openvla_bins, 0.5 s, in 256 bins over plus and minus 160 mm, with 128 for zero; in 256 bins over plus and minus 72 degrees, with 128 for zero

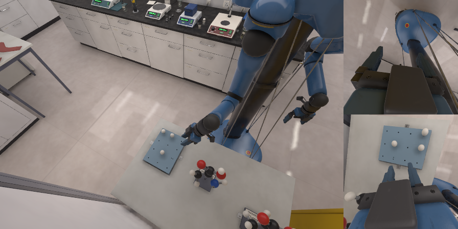R 69 142 875, -50 48 72, 13 -79 61, 39. L 795 44 1025, 6 54 84, -99 -7 12, 94. Base. Camera 1002, -6 -53 -84

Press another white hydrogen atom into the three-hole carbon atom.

96 112 216 135 149 134 105 128 128 128 128 128 128 255 128 128 128
